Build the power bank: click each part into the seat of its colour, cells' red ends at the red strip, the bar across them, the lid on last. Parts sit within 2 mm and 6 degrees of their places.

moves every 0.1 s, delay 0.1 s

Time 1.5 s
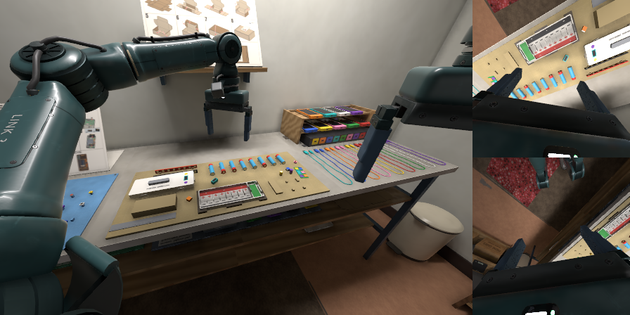C531 R552537288500600499409501540110e604495236 L491550364501600501409500540110e429508323 E523531

hold
R500498500 L500498500
R500492500e500492500 L500492500e500492500
R500484500e500483500 L500484500e500483500
R500477500e500478500 L500477500e500478500
R500473500e499477500 L500473500e501477500
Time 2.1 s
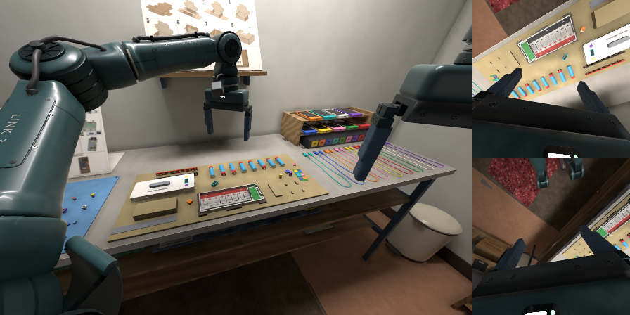C531 R552536288500600499409501540110e604496236 L491549364501600501409500540110e429509323 E523531

R500474500e499477500 L500474500e501477500
R500478500e500478500 L500477500e500478500
R500479500e500479500 L500479500e500478500
R500479500e500479500 L500479500e500479500
R500479500e500479500 L500479500e500479500
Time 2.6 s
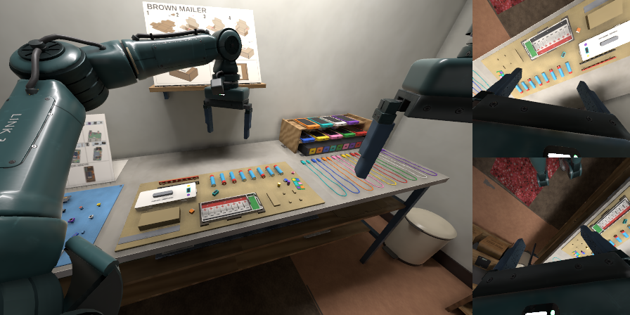C531 R552535288500600499409501540110e604496236 L491548364501600501409500540110e429508323 E523531

R500480500e500479500 L500480500e500479500
R500482500e501480500 L500483500e499480500
R500488500e502483500 L500488500e498483501
hold
hold
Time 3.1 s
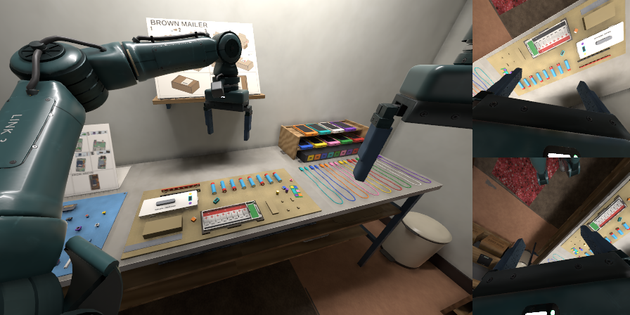C531 R552537288500600499408500540110e604496236 L491550364501600501409500541110e429508323 E523531

hold
hold
hold
B501500501
B504499508
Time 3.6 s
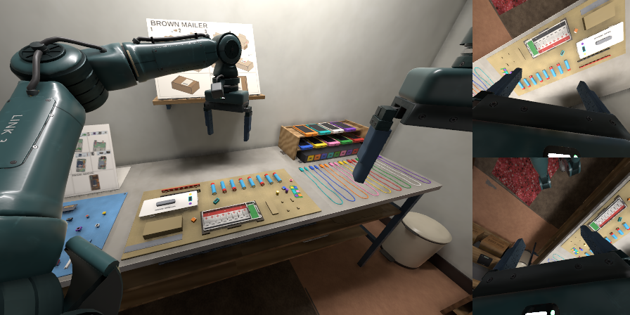C531 R552537288500600499409500540110e604495236 L491550364501600501409500541110e429508323 E523531

B510498521
B516497534
B522496546
B527495556
B532495565
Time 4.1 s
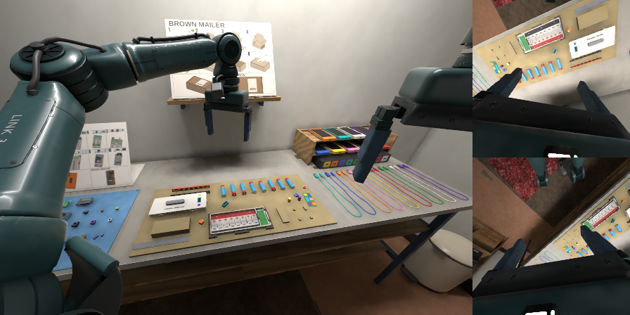C531 R552537288500600499409500540110e603495232 L491550364501600501409500540110e430508324 E523531

B535495572
B537495576
B537494577
B537494577
B536495574
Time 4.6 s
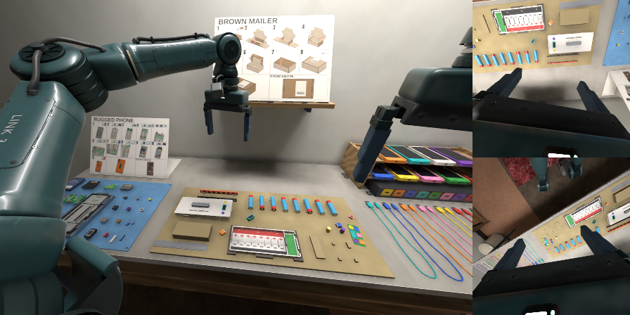C531 R552537288500600499409501540110e603495231 L491550364501600501409500540110e430508324 E523531

B534495569
B530495562
B525496553
B520497542
B514498530
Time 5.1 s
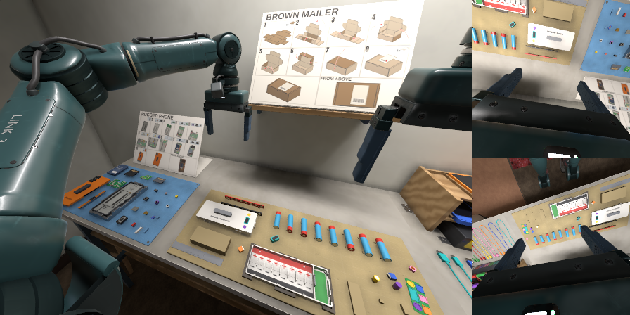C531 R552537288500600499409501540110e603495233 L491550364501600501409500541110e429508323 E523531

B507498516
hold
hold
hold
hold
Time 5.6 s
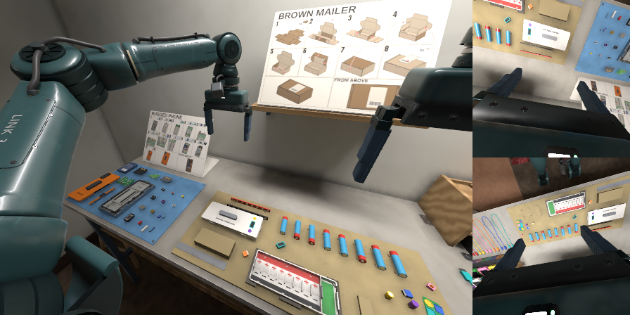C531 R552537288500600499409500540110e604495236 L491550364501600501409500541110e429508324 E523531

hold
hold
E499500
E483505
E456513
E428521
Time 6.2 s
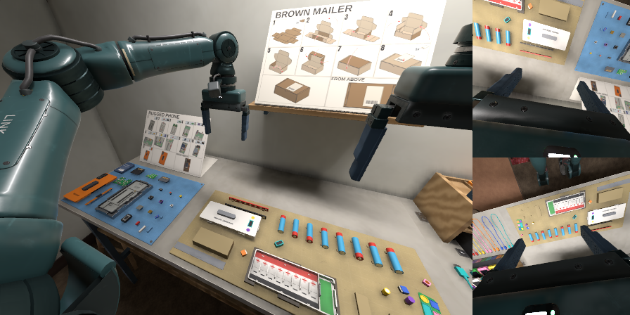C532 R550537290500600499407501537110e604495239 L486550364501600501407500538110e426508321 E522532

E415524
E424521
E451514
hold
hold
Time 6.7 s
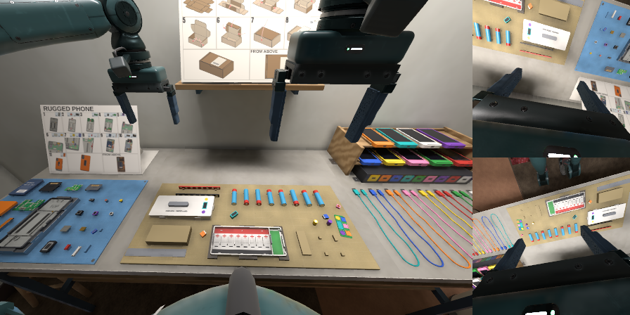C538 R525535306500600499400501502110e594493277 L440548352500600501400500503110e398506291 E501538

hold
hold
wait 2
R504506502
R509514505500499500460
R518526510500497500460
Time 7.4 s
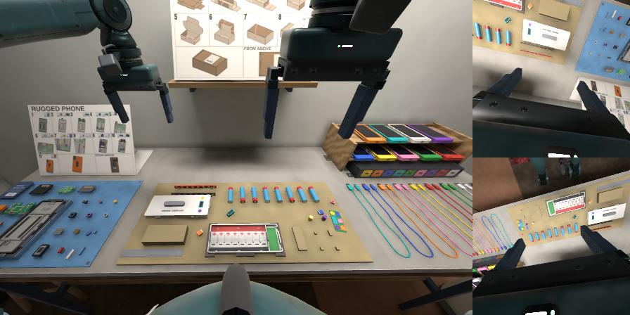C538 R524535306501600500400501501110e593493279 L438548352500600501400500501110e397505289 E500538

R525536513500496500460
R529543514500496500460e524525499
R529544515500496500460e523524497
R529545515500496500460e522526498
R529547515500496500460e520527498
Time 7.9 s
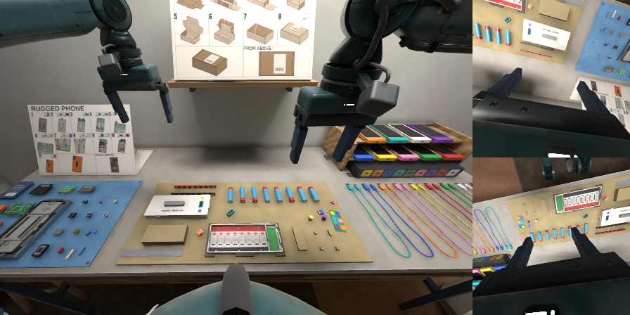C538 R537554313500600499400500494071e604505279 L438547352500600501400500501110e397505289 E500538

R529550515500496499467e518527497
R529551515500495499500e517527496
R529552515500495500500e515527496
R529554514500496500500e513526496
R529556514500496500500e511526497
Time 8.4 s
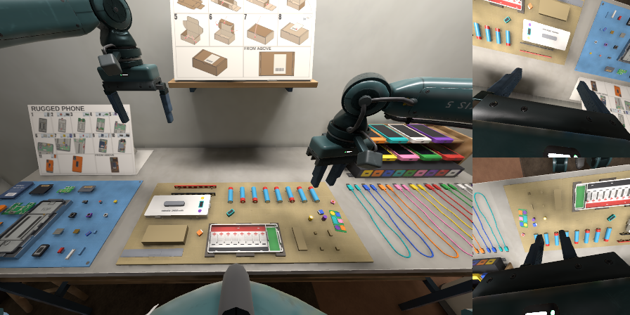C538 R552580320500600499401500485029e614519278 L438547352500600501400500501110e397505289 E500538

R529556515500496499500e508524499
R526552513501496499500e505520500
R522545511501497500500
R516532508500498500500
R510520505500499500500
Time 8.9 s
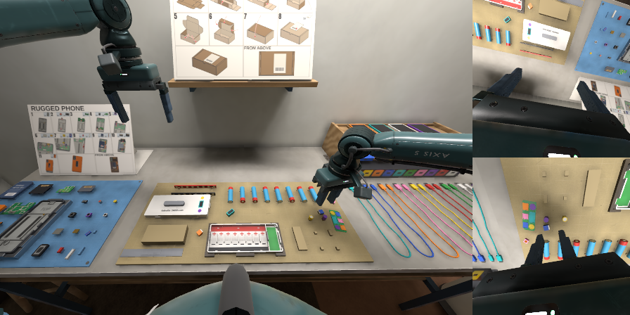C538 R566608327500600499402500478029e617531277 L438547352500600501400500501110e397505289 E500538

R504508502
hold
R500500500
hold
hold
hold
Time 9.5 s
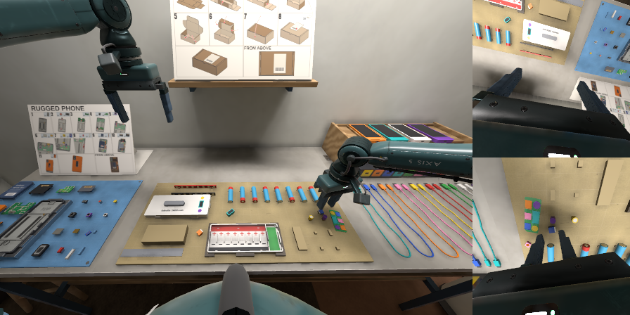C538 R569614328500600499403500477029e618533277 L438547352500600501400500501110e397505289 E500538

R499505500500503500500
R498511500501506500500
R498513500
R499512500500502500500
R500512500
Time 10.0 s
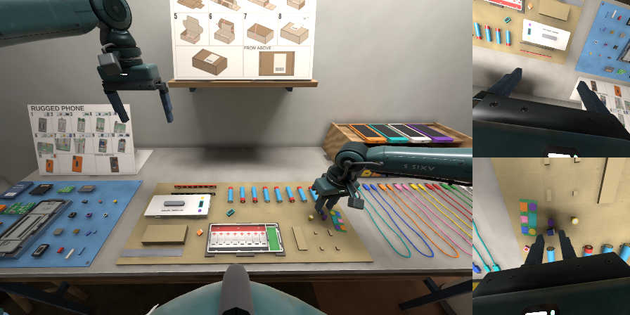C538 R568618328500600500402500483029e617534278 L438547352500600501400500501110e397505289 E500538

R500512500
R500509500
R500505500
R500502500
R500501500500500500470
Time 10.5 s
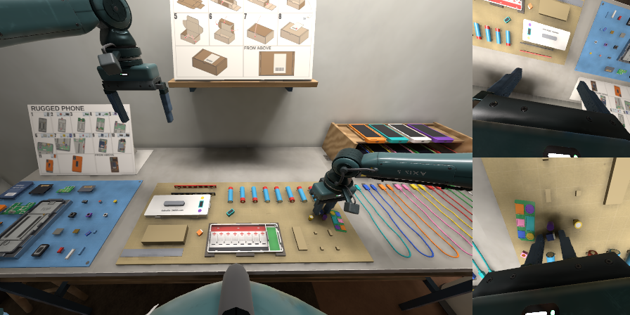C538 R568622328500600499401500483029e617536280 L438547352500600501400500501110e397505289 E500538

hold
hold
hold
hold
hold
R500494500
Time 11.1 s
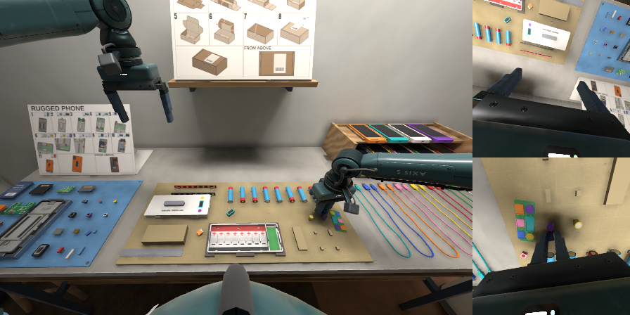C538 R568622328500600499401500483015e616537280 L438547352500600501400500501110e397505289 E500538

R500490500500501500500
R501492500500508500500
R503497500500517500500
R505498500500533500500e502497497
R507498499500548500500e504497494
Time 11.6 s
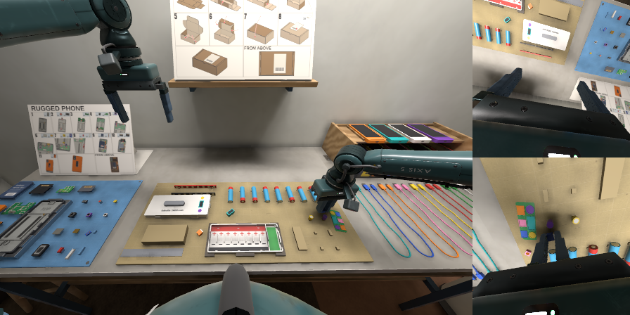C538 R569619328500600499400500495015e617536279 L438547352500600501400500501110e397505289 E500538

R509498499500556500500e504498494
R509498499500557500500e504500494
R509498499501557500500e503499495
R508499499501557500500
R508499499500557500500
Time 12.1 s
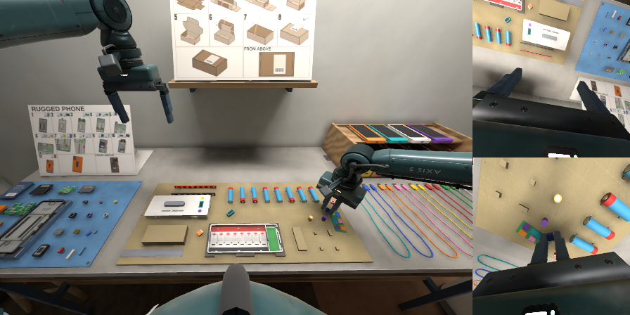C538 R573619328500600499439500580015e619535276 L438548352500600501400500501110e397506289 E500538

R509500499500557500500
R509500499500557500500e502500496
R508501499500557500500e502499496
R508501499500557499500e502499496
R509501499500557499500
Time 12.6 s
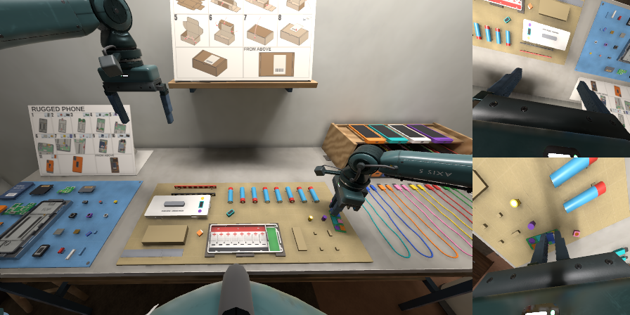C538 R578619327499600499548501588015e621536272 L438548352500600501400500501110e397506289 E500538

R508501499500557500500
R508502499501556500500e504508494
R508502499500551499500
R507502499500544500500
R505502499500532500500
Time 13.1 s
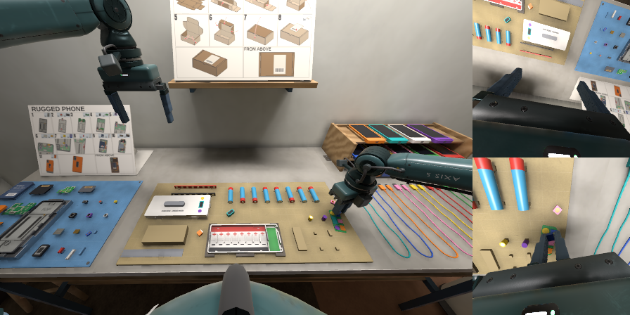C538 R582620327500600499599500517015e623538270 L438548352500600501400500501110e397506290 E500538

R503501499500520500500
R501500500500509500500
hold
hold
hold
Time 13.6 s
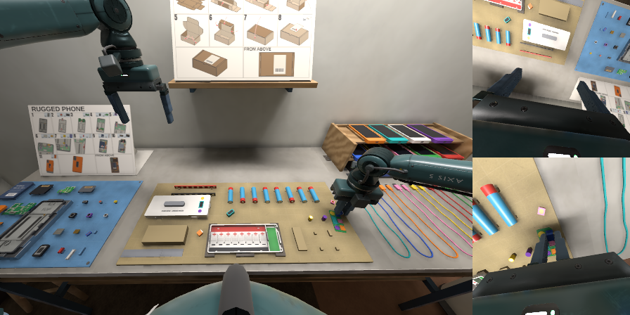C538 R583620327499600499599501483015e623539269 L438548352500600501400500501110e397506289 E500538

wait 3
R500502500501501500500
R499504500
R499504500
hold
R500502500
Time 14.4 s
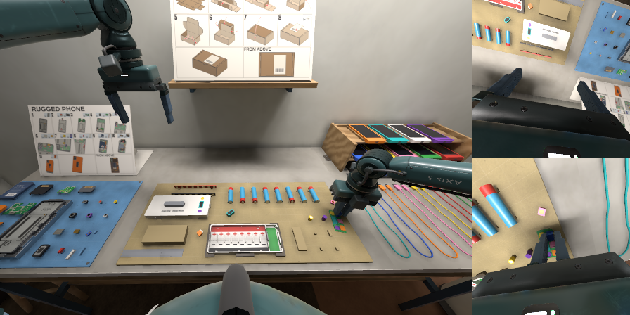C538 R583621327499600500598501483015e623539269 L438548352500600501400500501110e397506289 E500538

R500503500
hold
R500501500500500500510
R500501500500500500506
hold
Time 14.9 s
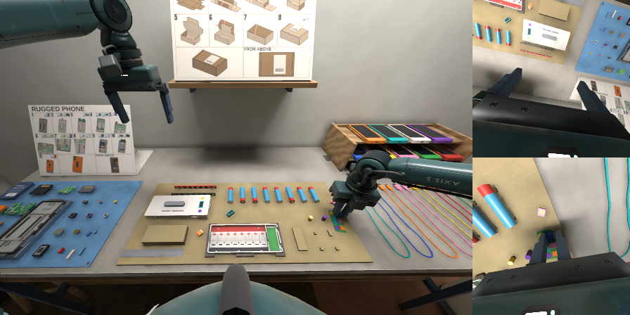C538 R583622327499600500598501483022e623539269 L438548352500600501400500501110e397506289 E500538

hold
R500499500
R500495500
R500492500
R500494500
R500498500500500500486
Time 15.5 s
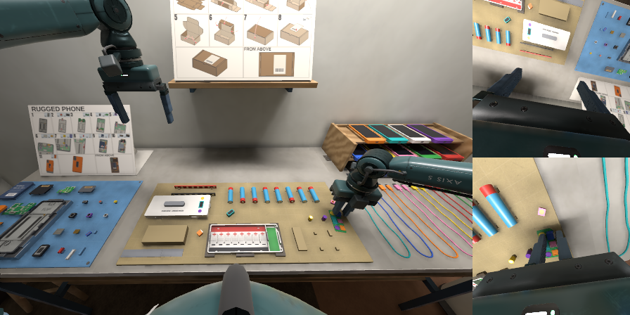C538 R583621327499600500598501483021e623539268 L438548352500600501400500501110e397506289 E500538

hold
hold
hold
hold
R500504500
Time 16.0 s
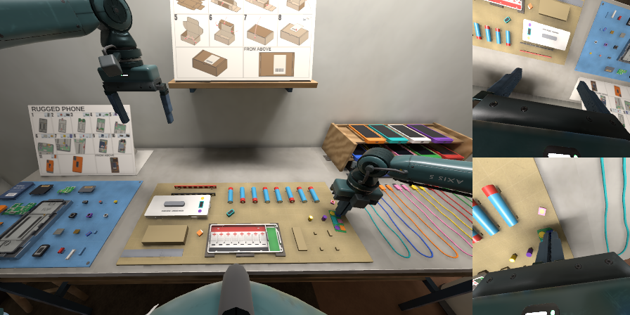C538 R583620327499600500598501483003e623539268 L438548352500600501400500501110e397506289 E500538

R500508500
R500511500
R499513500
R500515500
R500516500
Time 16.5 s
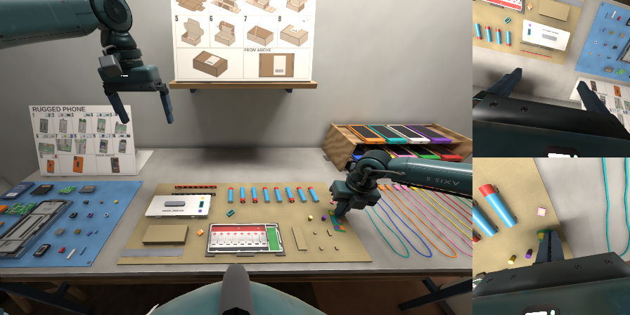C538 R583622328500600501598500483003e623540270 L438548352501600501400501501110e397506290 E500538

R500517500
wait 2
R500506500 L495498497
R498495500 L487495489
R490482499500495500500 L473490474
R479472497500487500522e497488504 L461487460
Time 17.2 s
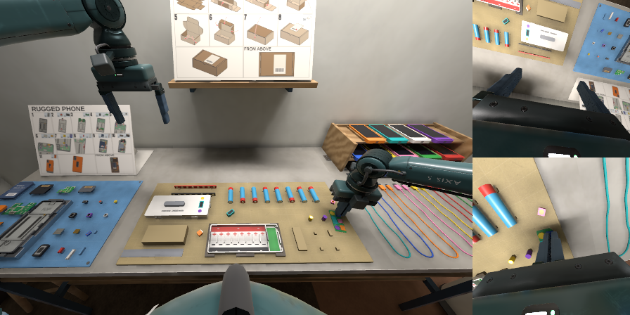C538 R582621327499600500598501483003e623539268 L435547349500600501400500501110e394506287 E500538

R460477494500475500500e491487515 L455489454
R444486493500465500500e483488527 L455495455
R436492492500460500500 L455501456
R435493492500459500500 L455506456
R434494491500459500500 L459510459499500500500e474528461
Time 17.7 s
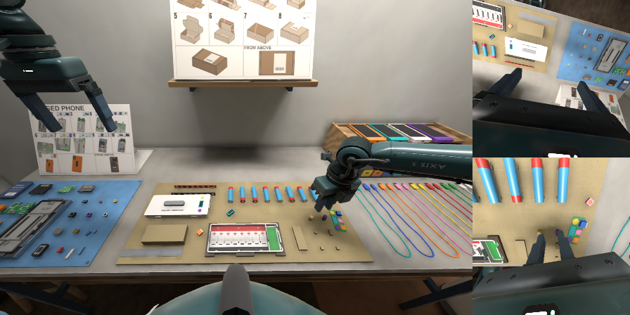C538 R557610323500600500593500538025e614532283 L410543324501600502400501501110e371516262 E500538

R435495491500460500500 L465512465
R435498491500460501500 L476510475
R435500491500460501500 L485506485
R436501492500459501500e448499532 L493502493
R435503492500459500500e443500529 L498501498
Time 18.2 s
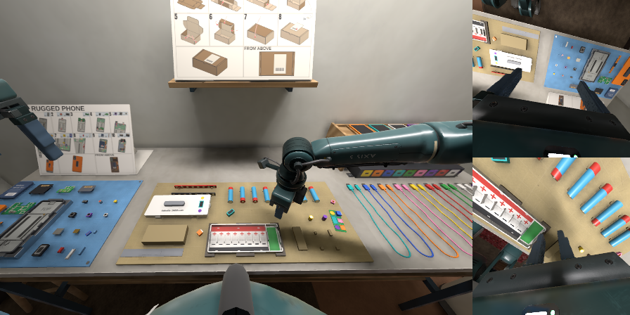C538 R526609319500600500548500587025e596531299 L397547311501600501400501501110e365526251 E500538

R435505492500460500500
R435508491499460500500
R435508491500459501500
R436510491500460501500
R442510492500464501500
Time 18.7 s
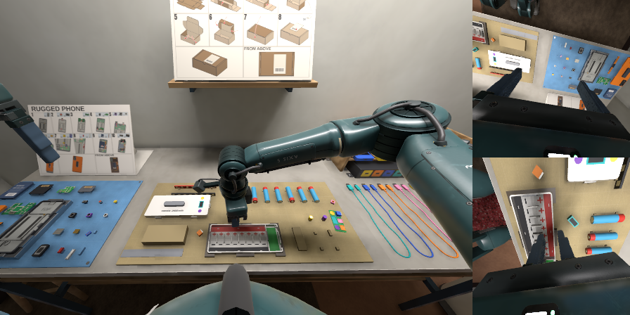C538 R492612314501600499475501597025e564535311 L396548310500600501400500501110e365526251 E500538

R451509494500468500500
R465507496500477500500 L500500500
R479504498500486501500
R491502499
hold
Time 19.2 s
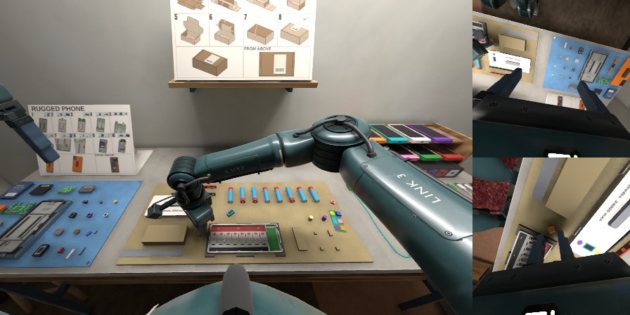C538 R469616311500600499431501572025e541541312 L396548310500600501400500501110e365526251 E500538

hold
R500500501
hold
R500500500
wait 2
R501506499500497500500
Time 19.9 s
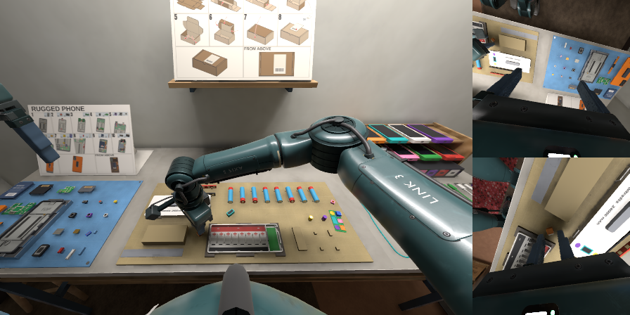C538 R468616311500600499431500572025e541541312 L396548310501600501400501501110e365526251 E500538

R501512498500495500500
R501514498500496500500
R501512499
R500509500
R500506500
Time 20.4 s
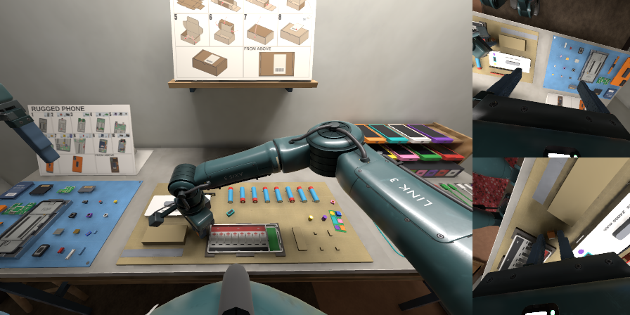C538 R469621311500600499427500569025e541544312 L396548310501600501400501501110e365526251 E500538

R500503500
R500501500500500500475
hold
hold
hold
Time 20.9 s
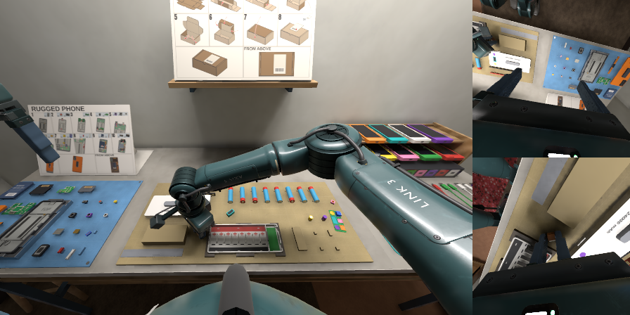C538 R469623311500600499427500569014e541545312 L396548310501600501400501501110e365526251 E500538

hold
hold
R500494500
R502487500
R509479501500502500500
R520473501500505500500
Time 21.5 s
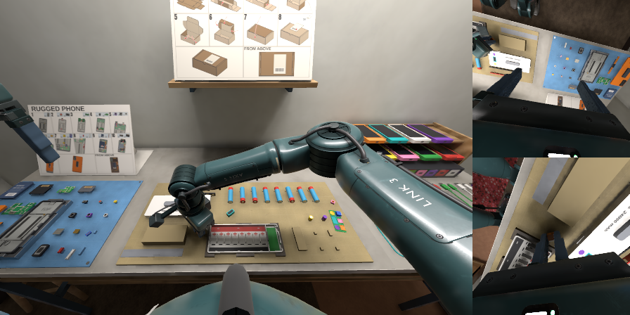C538 R469620311500600499427500569013e541543312 L396548310501600501400501501110e365526251 E500538

R538474502500510500500
R555480503500514500500e554478499
R563487503500516499500
R564492502499516499500
R564495502499516499500
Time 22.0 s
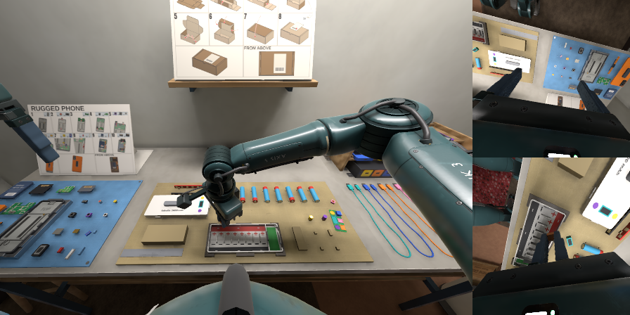C538 R491609312499600500442500581013e564533311 L396547310501600501400501501110e365526251 E500538

R565498503500516499500
R565500503500516499500
R564501502500516500500e556498469
R564504502500516500500e554500464
R564506503500516499500e551503460
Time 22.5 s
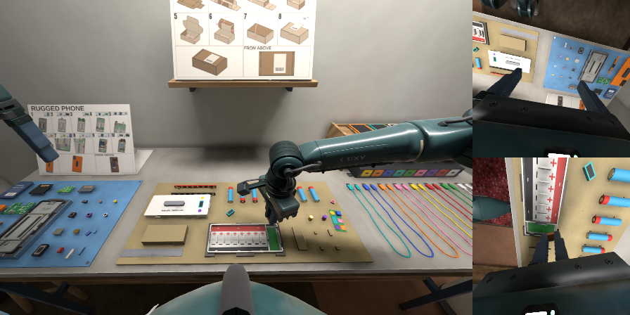C538 R524608313499600499468500595013e596531299 L396548310501600501400501501110e365526251 E500538

R565510503500516499500e546509457
R564512503500516499500e541510455
R564514502500516499500e534511455
R563516502500515499500
R558517503500514500500
